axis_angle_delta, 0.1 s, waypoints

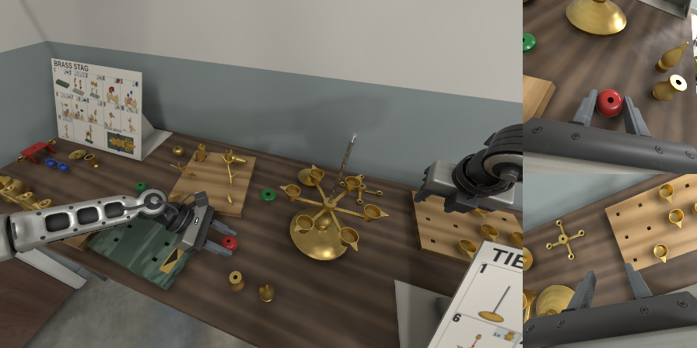R 457 -322 154, 35 -13 -93, -34 -94 0, 48. L 367 130 18, 1 -75 -66, -100 -2 0, 41. Base. Head 8 45. Camera 120 11 527, 70 10 -71, 14 -99 0

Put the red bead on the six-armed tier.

right position: 0.0 0.0 0.0
left position: 0.0 0.0 0.0; gripper: 0.1
base: 0.0 0.0 0.0
head: 0.5 0.0
